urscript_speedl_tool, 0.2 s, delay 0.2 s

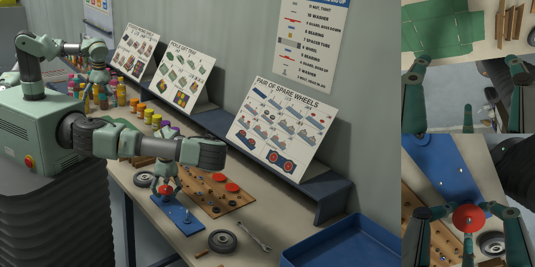R -98 881 1199, 0 100 0, -91 0 42, 43, tips 0 -31 145, 25 15 145, -24 14 145. L -421 674 1599, 0 100 0, 84 0 -54, 142, tips 0 82 147, 71 -41 147, -71 -41 147. Base. Camera 923, 2 46 89, 100 -4 0

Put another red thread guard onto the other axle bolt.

speedl(in_tool([0.001, -0.002, 0.025, 0.00, 0.00, 0.00]), a=5) # right
rq_move(165) # right
set_thumb([0.000, -0.020, 0.002]) # right
set_index([0.020, 0.012, 0.003]) # right
set_middle([-0.025, 0.016, 0.005]) # right
speedl(in_tool([0.000, 0.000, 0.000, 0.00, 0.00, 0.00]), a=5) # left
rq_move(0) # left
set_thumb([0.000, 0.000, 0.000]) # left
set_index([0.000, 0.000, 0.000]) # left
set_middle([0.000, 0.000, 0.000]) # left
set_base([0.000, 0.000, 0.00])
